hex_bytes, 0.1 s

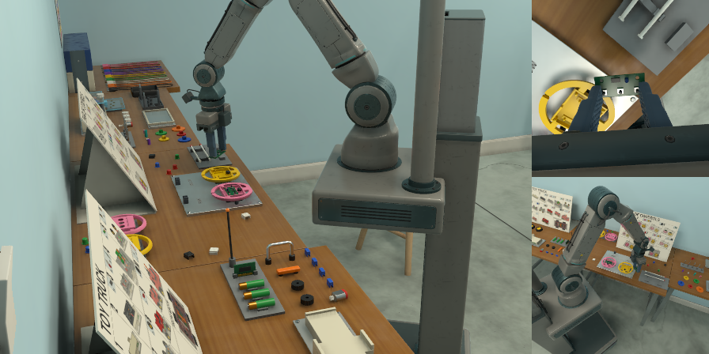R -154 606 1755, 5 100 5, 48 -7 88, 40. Base. Camera 674, -1 37 93, 100 3 0

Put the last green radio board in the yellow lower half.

7B27687FA82781C654B02800800800
